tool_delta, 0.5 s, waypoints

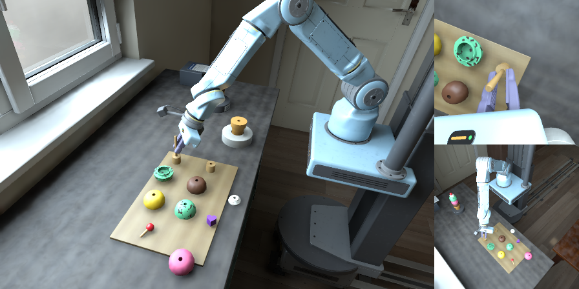R -92 574 744, -46 88 -14, -28 1 96, 15. Camera 1398, 3 60 80, 100 -6 0

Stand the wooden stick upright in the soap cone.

R500493507500500500501
